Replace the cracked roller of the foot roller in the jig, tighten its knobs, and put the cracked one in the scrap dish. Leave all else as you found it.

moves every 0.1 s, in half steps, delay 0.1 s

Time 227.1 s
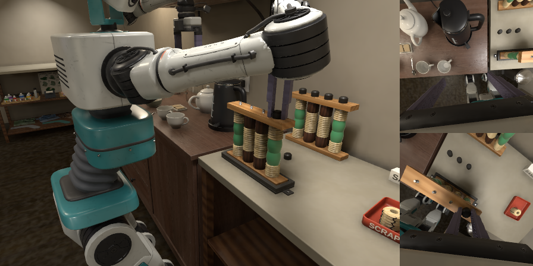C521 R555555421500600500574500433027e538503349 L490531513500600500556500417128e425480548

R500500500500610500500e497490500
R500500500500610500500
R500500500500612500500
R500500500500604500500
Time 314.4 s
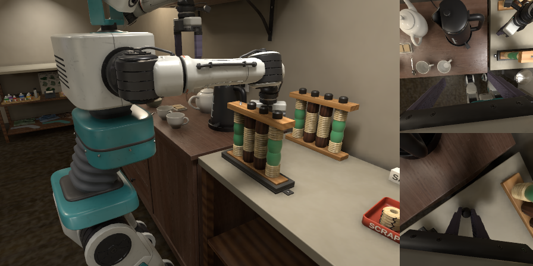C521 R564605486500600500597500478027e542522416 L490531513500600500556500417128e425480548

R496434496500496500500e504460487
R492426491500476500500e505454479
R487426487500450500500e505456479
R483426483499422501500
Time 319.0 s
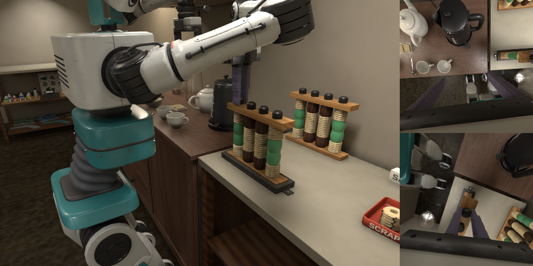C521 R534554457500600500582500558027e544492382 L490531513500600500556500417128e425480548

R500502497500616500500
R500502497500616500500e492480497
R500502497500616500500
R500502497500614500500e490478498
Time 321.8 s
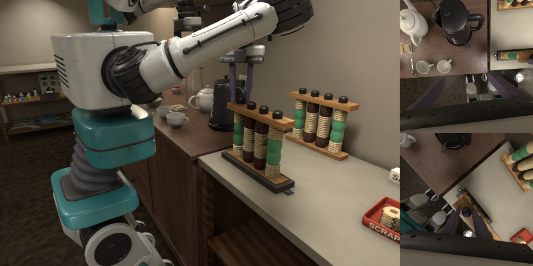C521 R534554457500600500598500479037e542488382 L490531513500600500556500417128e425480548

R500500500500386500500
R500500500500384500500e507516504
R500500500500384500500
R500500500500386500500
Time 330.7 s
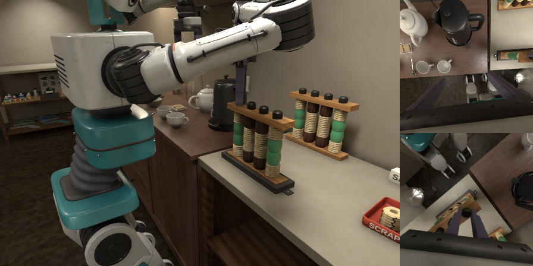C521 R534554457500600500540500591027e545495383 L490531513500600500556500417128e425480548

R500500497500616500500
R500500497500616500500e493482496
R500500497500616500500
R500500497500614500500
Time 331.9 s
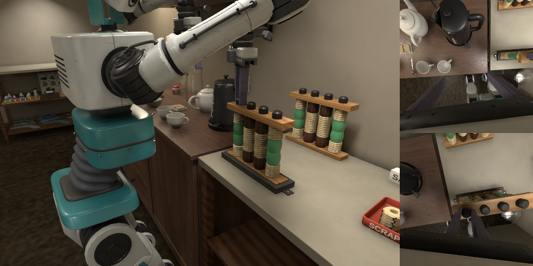C521 R534554457501600501509501400027e539482381 L490531513500600500556500417128e425480548

R497500500499614501500
R496500499500616500500e482472504
R497500500500608500510
R497500500499566501500
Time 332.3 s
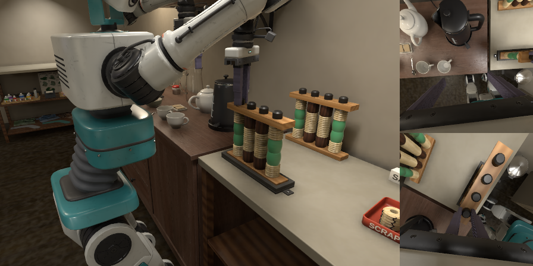C521 R534554457501600500429501430027e536476382 L490531513500600500556500417128e425480548

R497500500499522501500
R500500500
R500500500500492500500
R500500500500450500500e506508497
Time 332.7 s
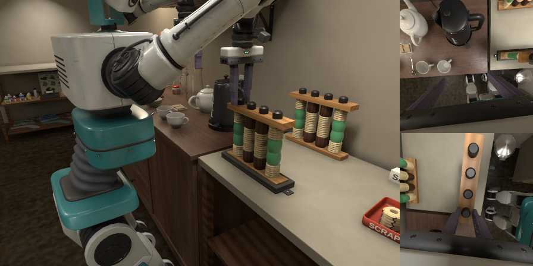C521 R534554457500600500411500454037e534474383 L490531513500600500556500417128e425480548

R500500500500406500500
R501500501500388500500
R501500499500386500500e516524496
R501500499500386500500
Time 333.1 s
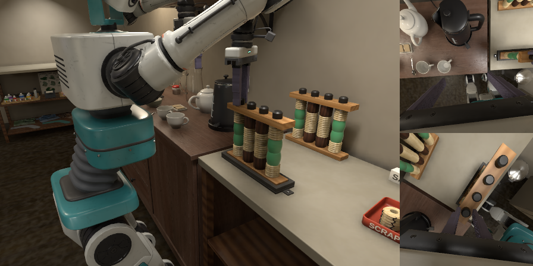C521 R534554457500600500452500412037e537479382 L490531513500600500556500417128e425480548

R500500500500386500500
R500500500500386500500e511522500
R500500500500384500500
R500500500499384501500e510520502
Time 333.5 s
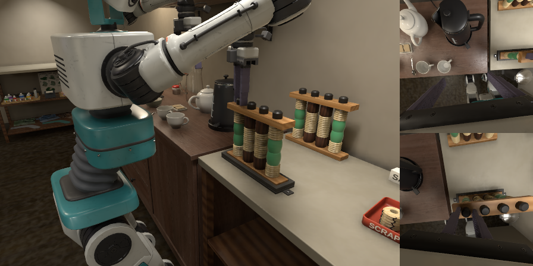C521 R534554457500600500536500407037e540484381 L490531513500600500556500417128e425480548

R501500501500386500500
R500500500500386500500
R499502499500384500500e508518503
R500500500500384500500
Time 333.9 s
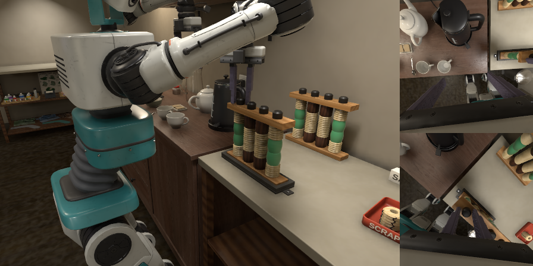C521 R534554457500600500595500468037e542489382 L490531513500600500556500417128e425480548

R500500500500386500500
R500502500500386500500e506516503
R500500500500386500500
R500498500501384499500
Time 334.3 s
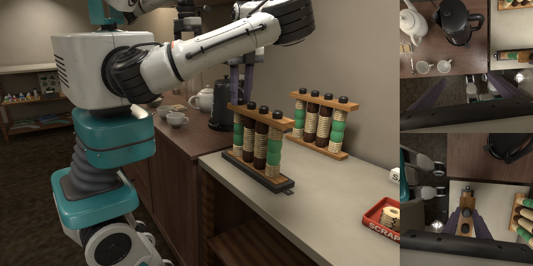C521 R534554457499600500585501553037e544493382 L490531513500600500556500417128e425480548

R500500500501384499500e504514504
R500502500500386500500
R499500501500386500500
R500500500500384500500e504514504
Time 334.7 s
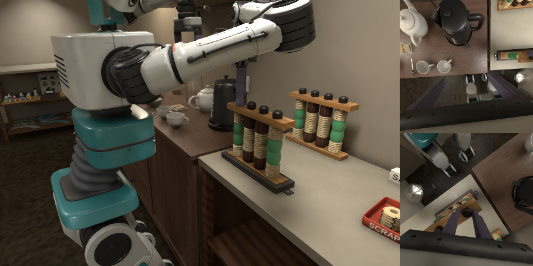C521 R534554457500600500514500599037e545497383 L490531513500600500556500417128e425480548

R500500500500392500463
R500500500500434500500
R500502500500478500500
hold
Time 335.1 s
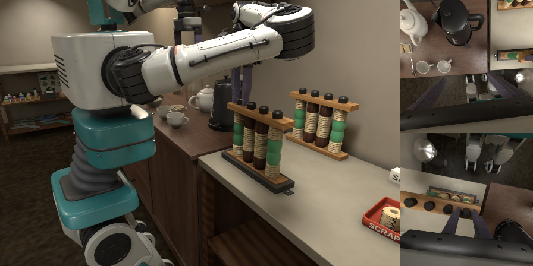C521 R534554457500600500445500583037e546500384 L490531513500600500556500417128e425480548

hold
hold
R500500500500508500500
R500500500500548500500e497488497
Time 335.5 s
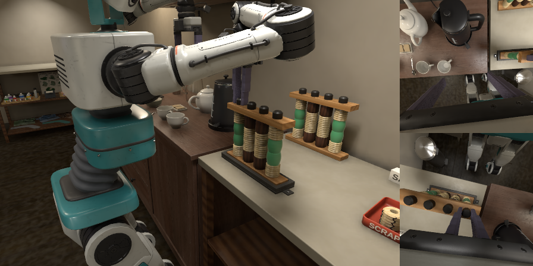C521 R534554457500600500444500583026e546500384 L490531513500600500556500417128e425480548

R500500500500592500500
R500500500500612500500
R501500499500616500500e494484497
R501500499500616500500
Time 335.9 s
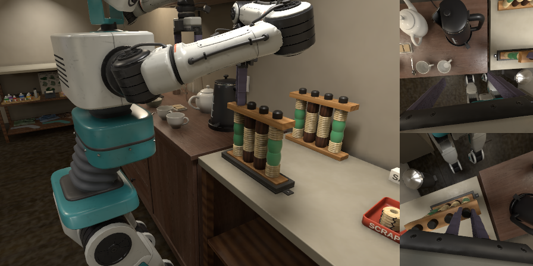C521 R534554457500600500509500600026e546498383 L490531513500600500556500417128e425479548

R501500499499614499500e493480496
R500500497499614499500
R500500497500616500500
R500500497500616500500e492478497
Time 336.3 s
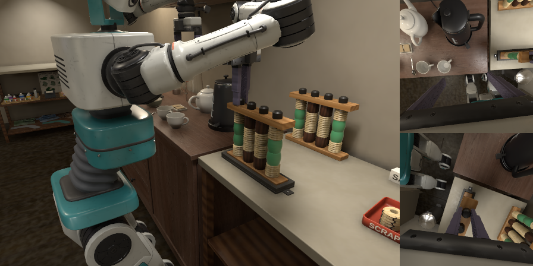C521 R534554457500600501582500557026e544494382 L490531513500600500556500417128e425480548

R500500497499616501500
R500500497499614501500
R499500496499614501500e492478500
R499500496499616501500
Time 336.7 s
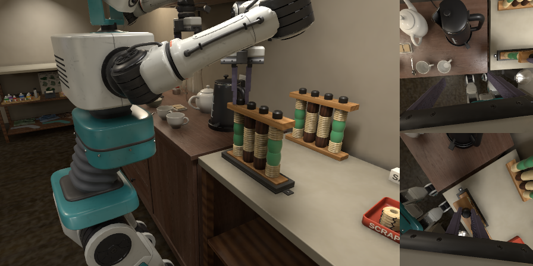C521 R534554457500600501596500473026e543490382 L490531513500600500556500417128e425480548

R497500497499616501500
R497500497499614501500e489476500
R497500497499614501500
R497500497499616501500
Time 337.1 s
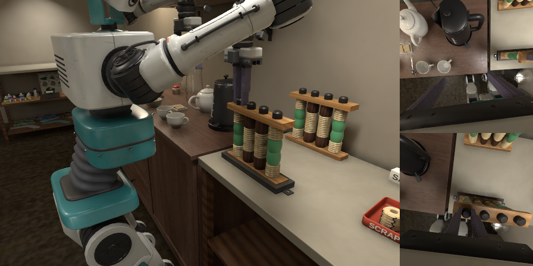C521 R534554457501600500541500409026e541485382 L490531513500600500556500417128e425479548

R497500497500616503500e484474501
R497500500500614503500
R497500500500614500500
R497500500500616500500e483472505
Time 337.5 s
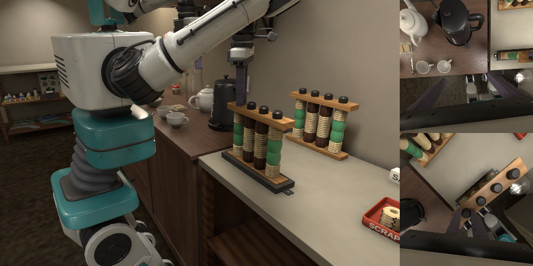C521 R535555457500600500456500410026e538479382 L490531513500600500556500417128e425480548

R497500500500608500500
R497500500500566500500
R497500500500522500500
hold
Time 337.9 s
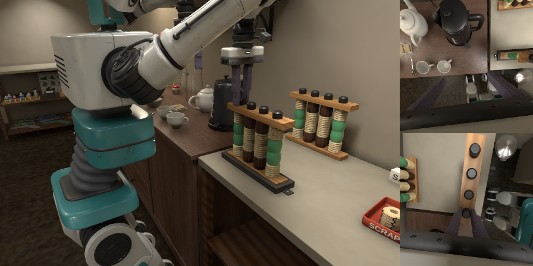C521 R534555456500600500412500453026e535475382 L490531513500600500556500417128e425480548

hold
R499500501500500500511
hold
hold
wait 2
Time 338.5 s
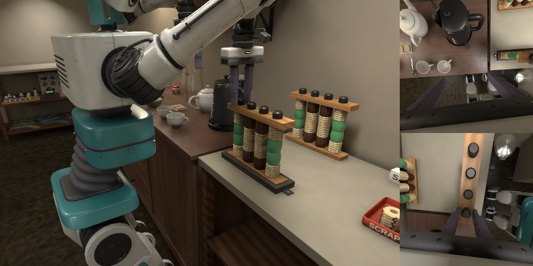C521 R534555457500600500411500454037e535475382 L490531513500600500556500417128e425480548

hold
R500500500500474500500
R500500500500430500500
R500500500500402500500e514522497
R500500500500394500500
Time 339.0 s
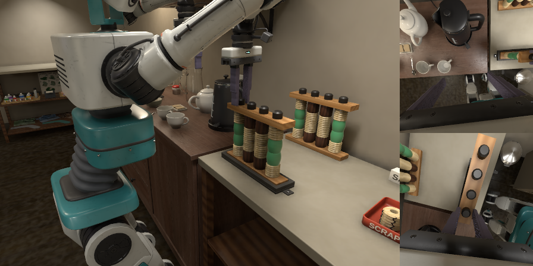C521 R534554457500600500425500433037e536477382 L490531513500600500556500417128e425480548

R500500500500392500500e513520499
R500500500500390500500
R500500500500390500500
R501500499500392500500e510520502
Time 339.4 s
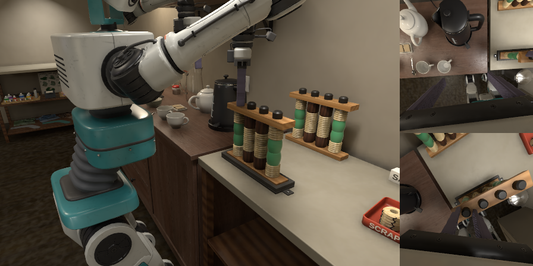C521 R534554457500600500498500400037e539482382 L490531513500600500556500417128e425479548

R500500500500392500500
R500500500499392499500
R500500500499392499500e508518503
R500500500500392500500
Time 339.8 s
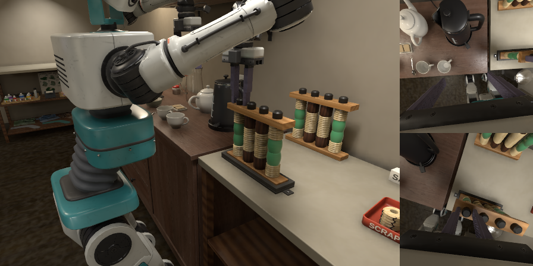C521 R534554457500600500572500431037e542487382 L490531513500600500556500417128e425480548

R500500500500392500500
R500500500500392500500e506516503
R500500500500392500500
R500500500500392500500
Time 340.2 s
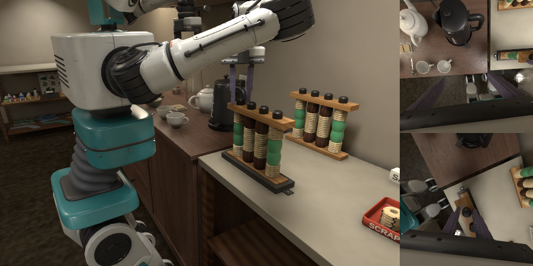C521 R534554457500600500600500507037e543491382 L490531513500600500556500417128e425480548

R500500500500390500500e506514503
R500500500500390500500
R500500500500392500500
R500502500500392500500e504512504
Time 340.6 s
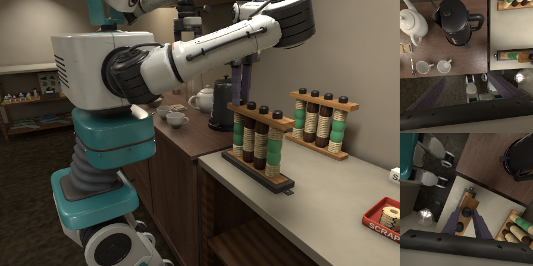C521 R534554457500600500562500578037e545495382 L490531513500600500556500417128e425480548

R500500500500392500500
R500500500501392499500
R500500500500392500500e504514501
R500500500500392500500
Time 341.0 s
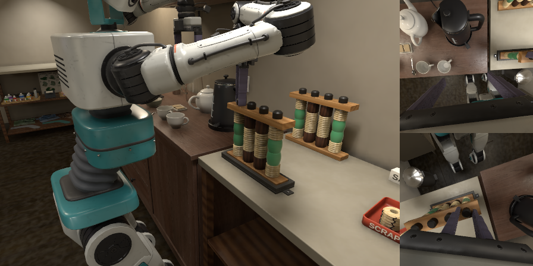C521 R534554457500600500485500599037e546498383 L490531513500600500556500417128e425480548

R499500501500392500500
R500502500500390500500e503512503
R500500500500416500463
R500498500500460500500
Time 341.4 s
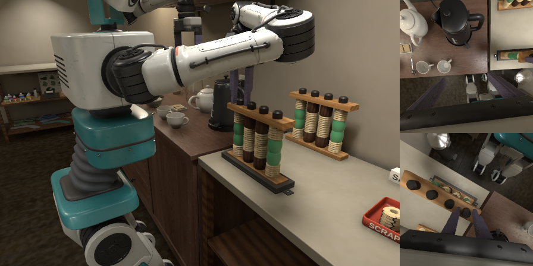C521 R534555457500600500417500555037e547501384 L490531513500600500556500417128e425480548

R500500500
hold
hold
hold
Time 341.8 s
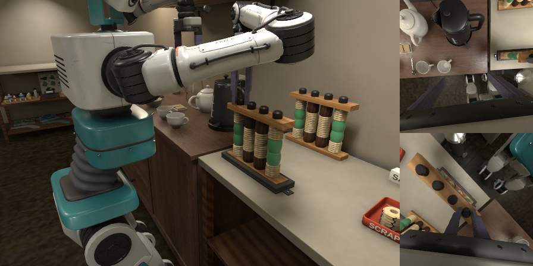C521 R534554457500600500408500540027e547502384 L490531513500600500556500417128e425480548

R500500500500526500500
R500500500500570500500
R500500500500600500500e496484496
R500500500500610500500
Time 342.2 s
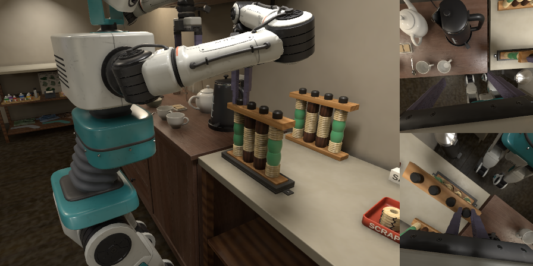C521 R534554457500600500421500561026e547501384 L490531513500600500556500417128e425480548

R500500500500612500500
R500500500500610500500e496484496
R500500500500610500500
R500500500500610500500
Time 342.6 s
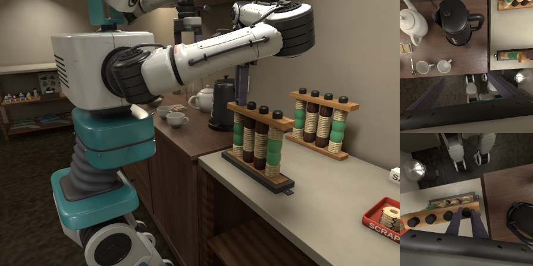C521 R534554457500600500493500600026e546498383 L490531513500600500556500417128e425480548

R500500497500610500500e493480496
R500500497500612500500
R500500497500612500500
R500500497500610500500e493482498
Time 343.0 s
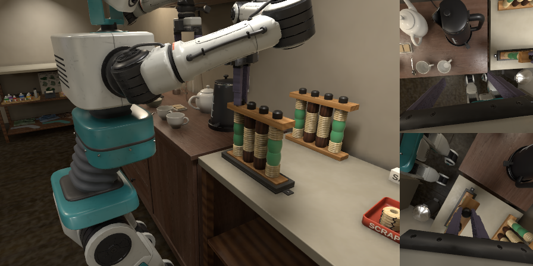C521 R534555457500600500570500572026e544494382 L490532513500600500556500417128e425480548

R500500497500610500500
R500500497500610500500
R500500497500610500500e492480500
R500500497499612501500
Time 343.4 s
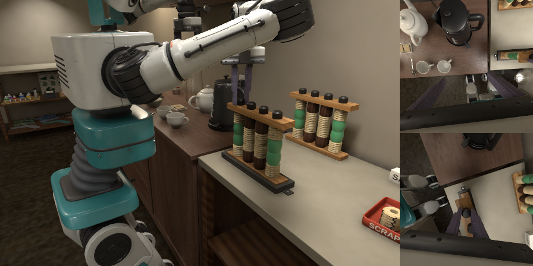C521 R534555457500600501600500496026e543491382 L490531513500600500556500417128e425480548

R499500499499612501500e492478500
R499500499500610500500
R497500497500610500500e489478500
R499500499499610501500
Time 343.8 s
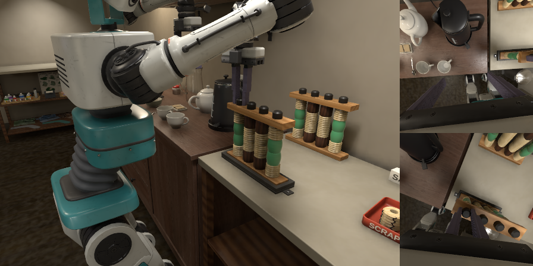C521 R534555457500600501563500422026e541486382 L490531513500600500556500417128e425479548

R499500499499602501500
R499500499499590501500e489478503
R496500499500574500500
R497500500500560500500
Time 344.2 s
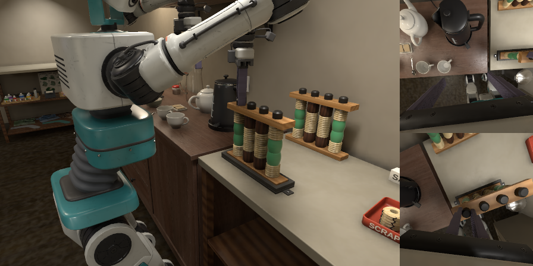C521 R534555457500600500491500400026e539482382 L490531513500600500556500417128e425480548

R499500499499550501500
R500500500499542501500
R499500499500530500500
hold
